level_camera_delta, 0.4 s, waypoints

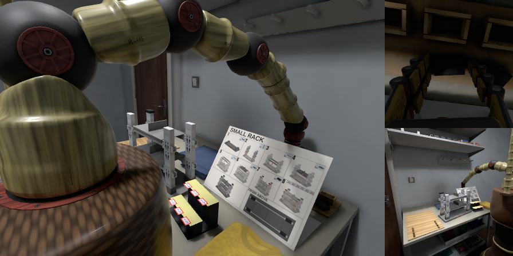R 419 477 750, 0 100 0, 73 0 -68, 59. Base. Camera 514, 0 29 96, 100 -1 0

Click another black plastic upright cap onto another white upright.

R500506500500500500460 B500500500
